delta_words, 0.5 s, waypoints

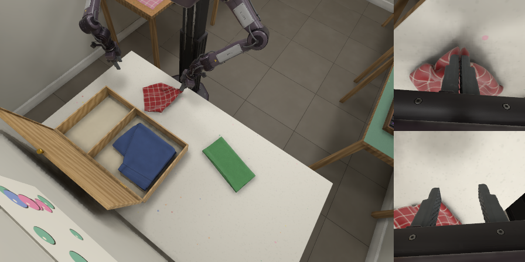R -376 1057 917, 17 99 0, 2 0 100, 49. L 5 1149 828, -38 92 -8, 21 0 -98, 2. Base. Camera 1208, 8 90 42, 100 -9 0

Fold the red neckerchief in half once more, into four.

R right 0 tipaway 0 L right 5 down 4 away 1 tipaway 0 close 2 B500500500
